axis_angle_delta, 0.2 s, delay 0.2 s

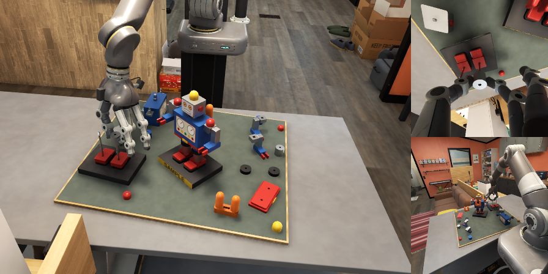R 724 -224 151, 19 -10 -98, 55 83 2, 22, tips 0 -23 176, 30 94 176, 0 22 178, -30 95 176. Base. Camera 1499 43 752, -80 -1 -60, -4 100 5

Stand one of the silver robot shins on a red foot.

position: 0.0 -0.1 -4.9; rotation: -0.87 -0.49 -0.02 0.2; gripper: 0.7; thumb: 0.0 1.2 -0.4; index: 0.0 0.0 0.0; middle: 0.0 -1.9 -0.7; ring: 0.0 0.0 0.0
base: 0.0 0.0 0.0
